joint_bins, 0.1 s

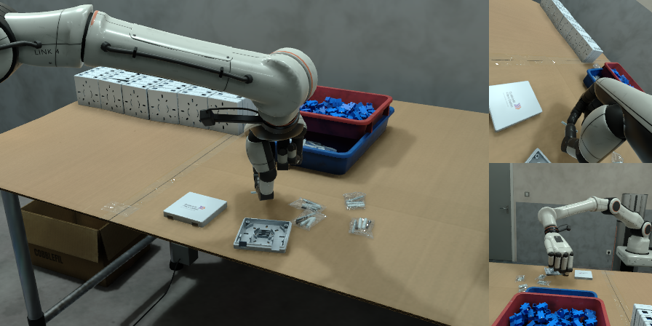R joints 56 61 45 12 92 -127, 574 -521 27, 2 0 -100, 84 55 2, 0, tips 24 57 154, 27 75 156, 9 63 92, -14 59 82, -31 59 74. Torso joints 378. Camera -267 -973 529, 79 46 -42, 49 -87 -2

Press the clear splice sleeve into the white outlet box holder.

128 127 131 129 127 128 0 128 128 128 128 128 128 128 128 128 128 128 128 128 128 128 128
